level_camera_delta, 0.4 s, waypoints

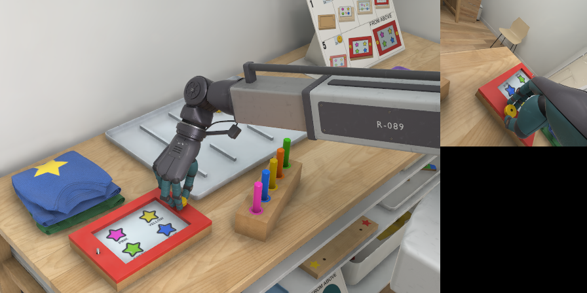R -62 790 952, 1 100 0, -55 1 -84, 19, tips 14 30 122, 24 64 123, 6 64 122, -8 29 71, -16 30 61. Base. Camera 842, 2 56 83, 100 -3 0

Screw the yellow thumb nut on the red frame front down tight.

R498498500501601500485t503516495i498492498m500494498r500499495l500500497 B500500500
